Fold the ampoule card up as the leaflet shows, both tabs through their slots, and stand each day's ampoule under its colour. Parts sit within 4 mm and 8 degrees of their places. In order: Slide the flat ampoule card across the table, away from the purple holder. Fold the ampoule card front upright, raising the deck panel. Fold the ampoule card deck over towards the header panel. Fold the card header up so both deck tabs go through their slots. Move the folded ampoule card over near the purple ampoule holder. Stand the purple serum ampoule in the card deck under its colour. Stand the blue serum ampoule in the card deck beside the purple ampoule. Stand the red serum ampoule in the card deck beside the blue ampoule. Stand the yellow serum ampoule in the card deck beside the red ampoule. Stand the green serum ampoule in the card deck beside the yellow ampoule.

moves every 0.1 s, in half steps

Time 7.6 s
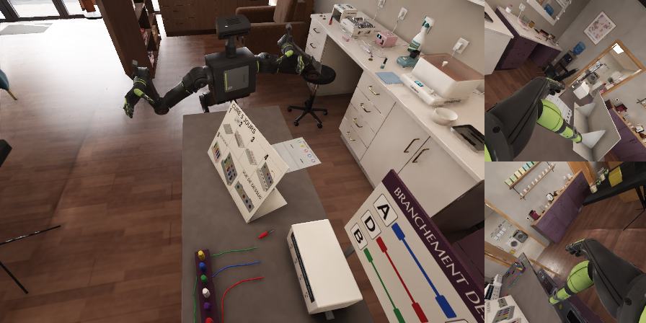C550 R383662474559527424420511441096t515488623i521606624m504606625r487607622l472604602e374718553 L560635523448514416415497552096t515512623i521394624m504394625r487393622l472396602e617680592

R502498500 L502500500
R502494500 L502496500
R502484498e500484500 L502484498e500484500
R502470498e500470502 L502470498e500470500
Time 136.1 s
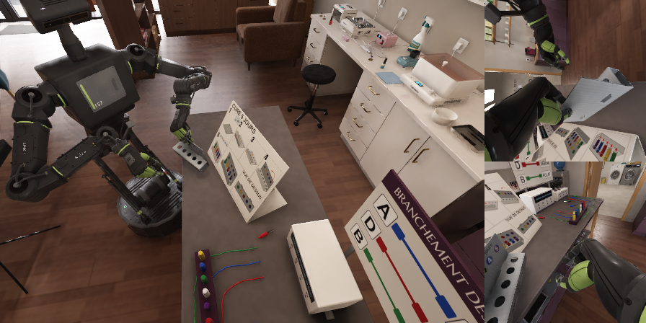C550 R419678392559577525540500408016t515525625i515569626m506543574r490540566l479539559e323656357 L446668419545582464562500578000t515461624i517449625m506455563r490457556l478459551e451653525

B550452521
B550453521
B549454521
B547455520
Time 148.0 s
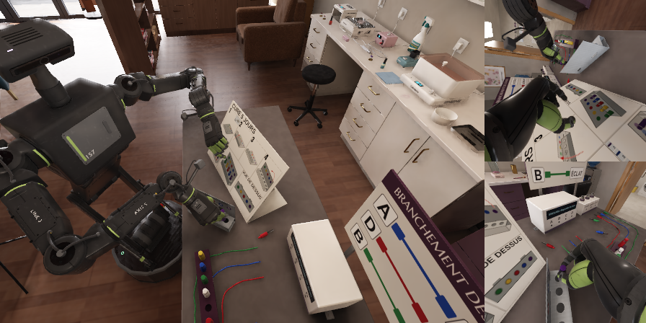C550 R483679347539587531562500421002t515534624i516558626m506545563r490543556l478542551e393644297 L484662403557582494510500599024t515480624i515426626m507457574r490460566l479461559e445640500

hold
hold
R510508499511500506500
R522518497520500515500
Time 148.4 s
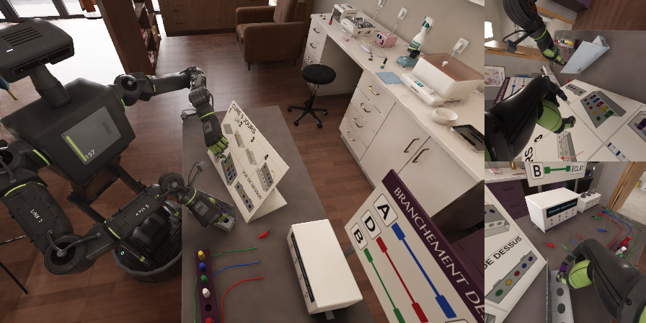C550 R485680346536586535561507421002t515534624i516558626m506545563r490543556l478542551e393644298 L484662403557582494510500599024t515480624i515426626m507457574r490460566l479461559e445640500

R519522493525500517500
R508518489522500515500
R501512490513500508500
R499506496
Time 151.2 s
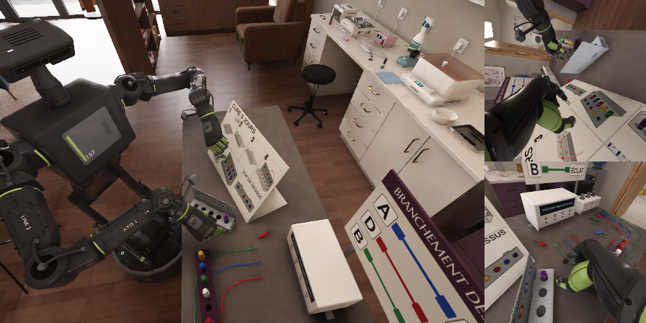C550 R479684335537587533568499427017t515524624i515569626m507544573r490541566l478539559e385646290 L484662403557582494510500599024t515480624i515426626m507457574r490460566l479461559e445640500

R465480416502480500500m500500501e429476446
R463484412502478500500e428476452
R461490411500478500500e425480458
R463498412500480500500e428482466
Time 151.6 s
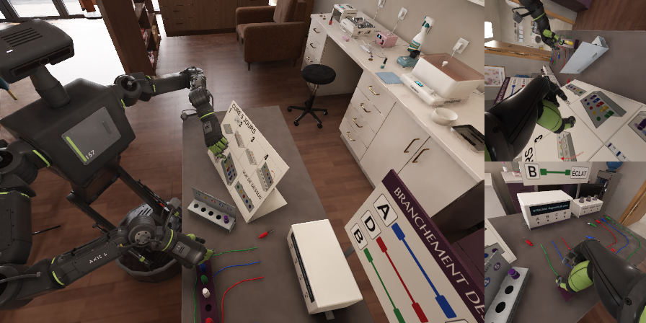C550 R471681316531587539579500439017t515524624i515569626m507544574r490540566l479539560e369640279 L484662403557582494510500599024t515480624i515426626m507457574r490460566l479461559e445640500

R466504418500480500500e440482474
R469508426500482500500e451484481
R475506441500486498500
R479504457500488498500
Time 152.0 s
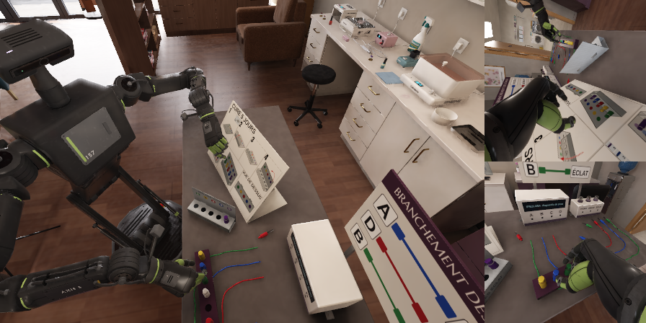C550 R466683301526586543586500449017t515524624i515569626m507544574r490540566l479539560e358637274 L484662403557582494510500599024t515480624i515426626m507457574r490460566l479461559e445640500

R486502474500492500500
R492500487
R495500495
hold
hold
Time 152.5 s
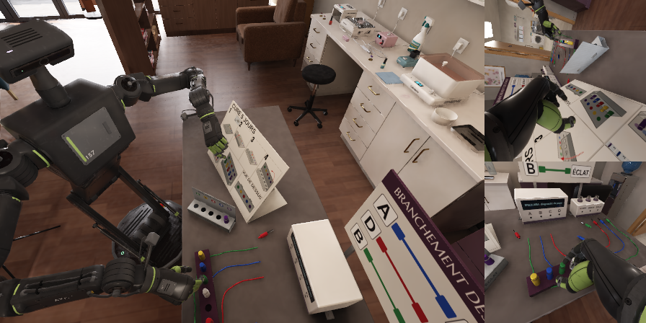C550 R465684298525586544587500451017t515524624i515569626m507544574r490540566l479539560e355637274 L484662403557582494510500599024t515480624i515426626m507457574r490460566l479461559e445640500

hold
hold
R498498502
R499498504
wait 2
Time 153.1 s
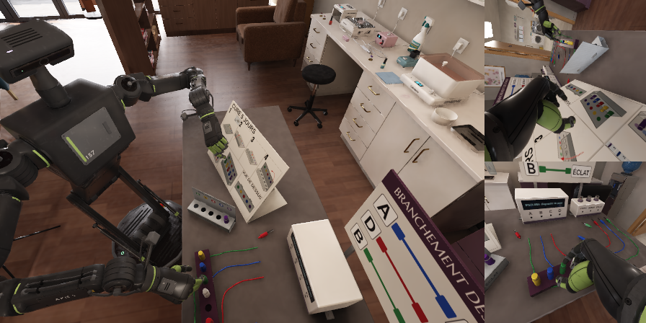C550 R465684298525587544587500451017t515524624i515569626m507544574r490540566l479539560e355637274 L484662403557582494510500599024t515480624i515426626m507457574r490460566l479461559e445640500

R502504512t500501500i500499500
R507510521
R510512527
R510512525t500501500
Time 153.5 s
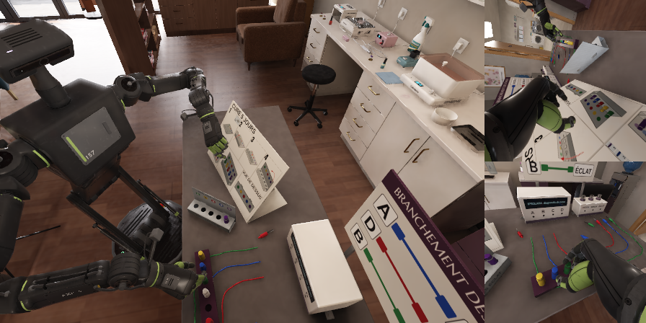C550 R466686302525586544587500451016t515525624i515568626m507544574r490540566l479539560e358638275 L484662403557582494510500599024t515480624i515426626m507457574r490460566l479461559e445640500

R507514519
R504516514t500505500i500493500
R501514510t500511500
R501512506i501493499
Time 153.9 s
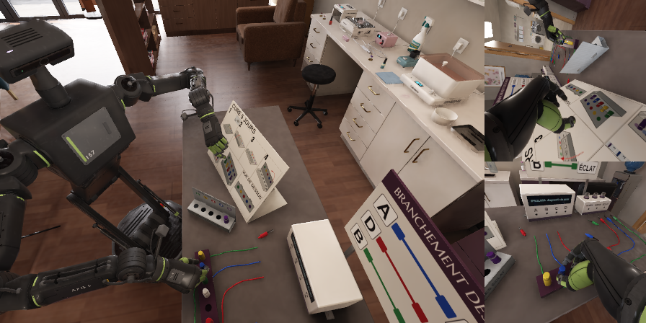C550 R468689306525587544587500451008t515530624i515563626m507544574r490540566l479539560e360641276 L484662403557582494510500599024t515480624i515426626m507457574r490460566l479461559e445640500

Rt500504500i501494500
Ri500496499
Rt500505498i501492498m500500499r500501498l500500498
Rt501511496i502489496m500500497r500500497
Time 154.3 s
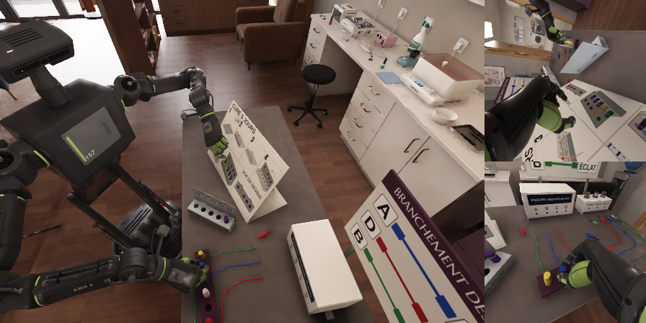C550 R468690306525586544587500451003t515533625i516559626m507544574r490540566l479539559e360641276 L484662403557582494510500599024t515480624i515426626m507457574r490460566l479461559e445640500

R498496500t501513495i502489496l500500497
R498478500t501513496i502488496m500500497r500500497
R498460502m500500497r500500497l501501497
R503456506m500500497r500500497e508476497
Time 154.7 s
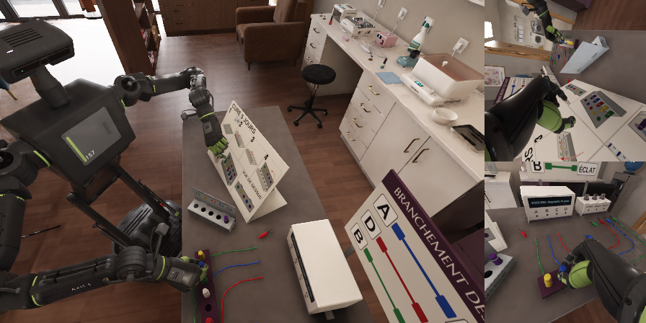C550 R468686306525587544587500451001t515535624i516559625m507544570r491540562l479540556e360640275 L484662402557582494510500599024t515480624i515426626m507457574r490460566l479461559e445640500

R510458513500502500500m500500497r500500497l500501498
R524468525500508500500m500500497r499500497l500500498
R538478541500512500500
R551482559500518500500t502512496m500500497r500501498l500501498
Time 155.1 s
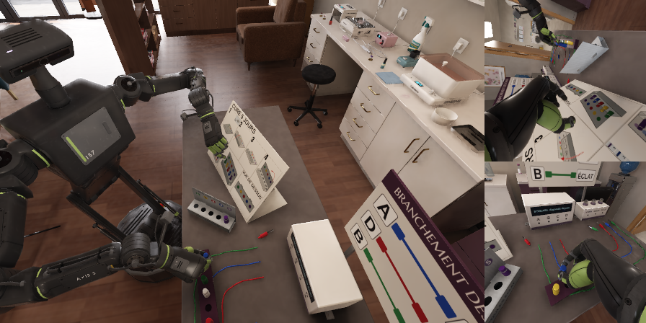C550 R473680311527587542584500446001t515535624i516559625m507544566r490540558l479540553e366637277 L484662403557582494510500599024t515480624i515426626m507457574r490460566l479461559e445640500

R557482574500522500500
R544486591500524500500
R521492600500526500500m500501498r499501499l500501499e571508546
R492502600500526500500
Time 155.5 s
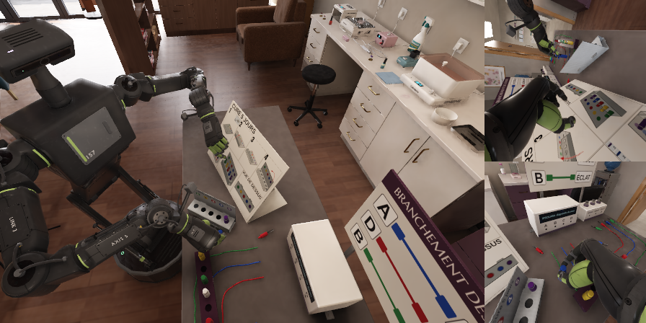C550 R482677330534587537573500432001t515535624i516559625m507544564r490541557l478542552e383639287 L484662403557582494510500599024t515480624i515426626m507457574r490460566l479461559e445640500

R475508591498524500500
R469512575500518500500r500502499
R474506558500514500500
R483504537500508500500
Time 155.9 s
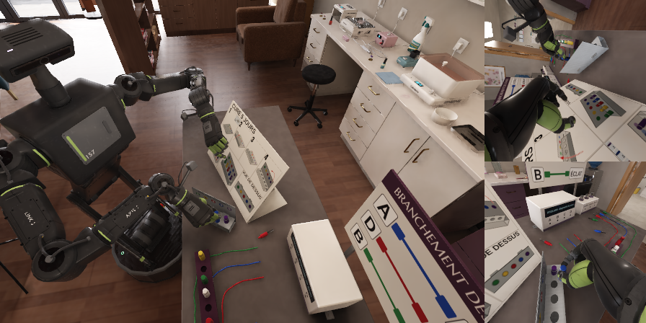C550 R477679347539587531563500422002t515535624i516559625m507545563r490543556l478542551e390643294 L484662403557582494510500599024t515480624i515426626m507457574r490460566l479461559e445640500

R489502520500504500500
R493500507
hold
hold
hold
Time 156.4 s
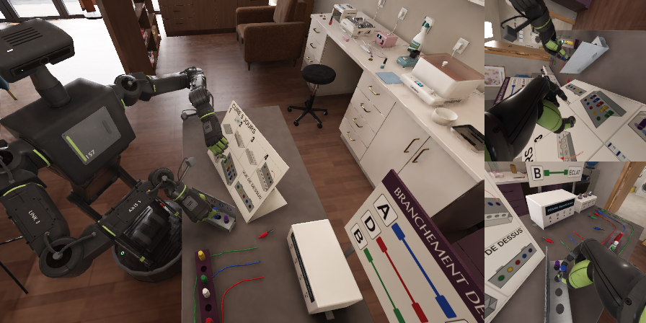C550 R476680350540587530561500421002t515535624i516559625m507545563r490543556l478542551e391644296 L484662403557582494510500599024t515480624i515426626m507457574r490460566l479461559e445640500

hold
R498498498
R497498496
hold
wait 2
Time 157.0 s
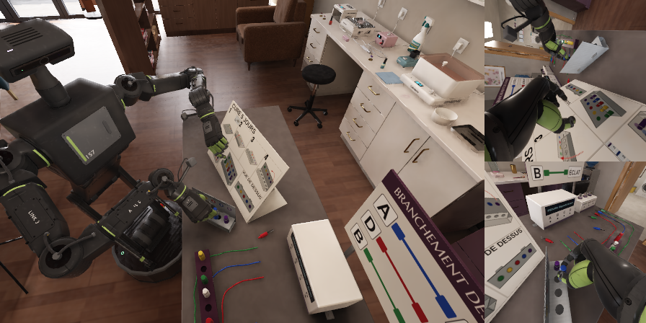C550 R476680349540587530561500421002t515535624i516559625m507545563r490543556l478542551e391644296 L484662403557582494510500599024t515480624i515426626m507457574r490460566l479461559e445640500

R508502501511500508500e507494503
R518508501522500515500e509496507
R518510497525500517500e505502505
R509514491522500515500e500504502
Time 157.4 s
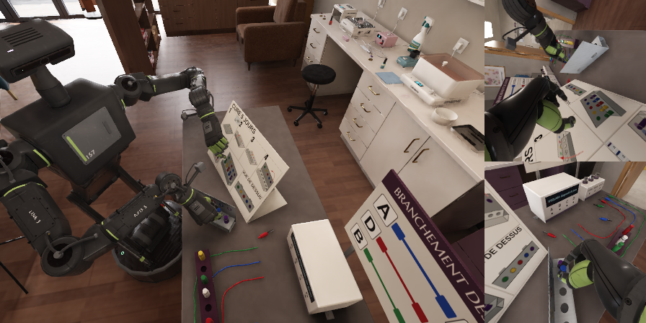C550 R479682350530585543560518422002t515535624i516559625m507545563r490543556l478542551e392644296 L484662403557582494510500599024t515480624i515426626m507457574r490460566l479461559e445640500

R503512492513500508500
R499508494
R499504496
R501502494498500498500
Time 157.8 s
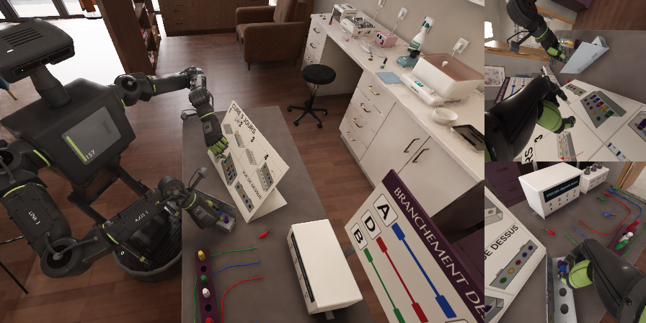C550 R480684348528584546560522423002t515535624i516559625m507545563r490543556l478542551e392645296 L484662403557582494510500599024t515480624i515426626m507457574r490460566l479461559e445640500

R496502501489500494500
R489506510482500486500
R486512514480500485500
R488516514482500486500
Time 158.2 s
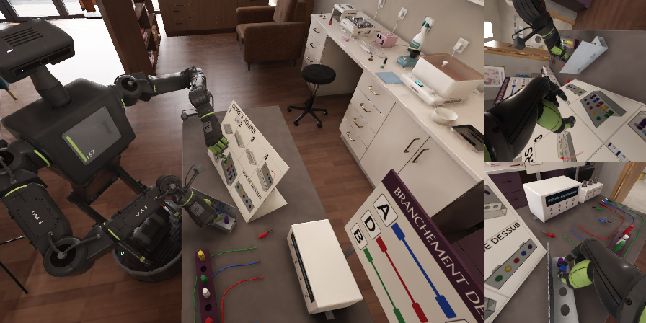C550 R478687350536586535561507421002t516535624i516559625m507545563r490543556l478542551e392646297 L484662403557582494510500599024t515480624i515426626m507457574r490460566l479461559e445640500

R491520509486500490500
R493520505491500493500
R494514503
R496508501t501509498i501490497
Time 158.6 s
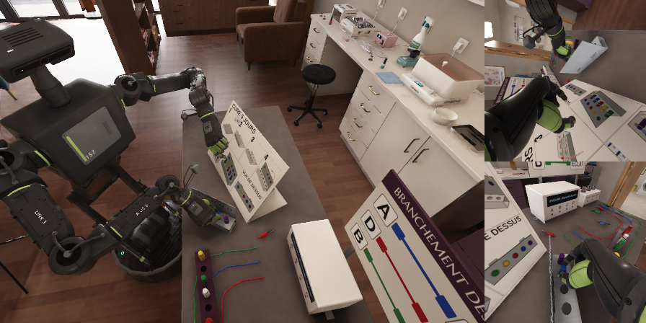C550 R478690351540587531561500421002t516535624i516559625m507545563r490543556l478542551e392649298 L484662403557582494510500599024t515480624i515426626m507457574r490460566l479461559e445640500

Rt500503499i500497499
R498500498t500499500i500501500
R498500498t500497500i500503500
Rt500495500i500505500
